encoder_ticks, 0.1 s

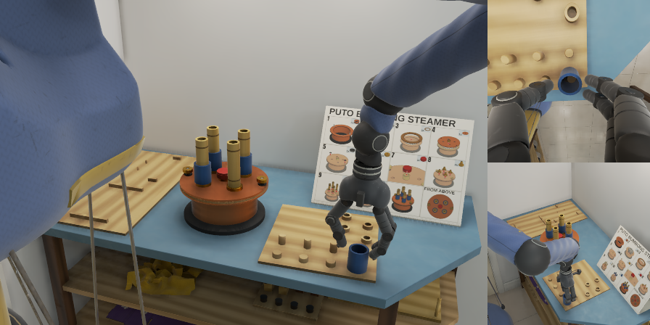R joints 86 63 -125 111 -54 -15 -136, 568 -453 77, 0 -1 -100, 0 -100 1, 55, tips 0 -39 176, 15 38 178, -15 38 178. Torso joints 905. Base. Camera -397 -613 696, 83 39 -40, 43 -90 0
3024,2762,630,3307,1429,1878,497,55,0,-39,176,15,38,178,-15,38,178,905,0,0,2048

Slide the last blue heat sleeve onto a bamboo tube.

3004,2754,630,3291,1447,1873,487,55,0,-39,176,15,38,178,-15,38,178,905,0,0,2048
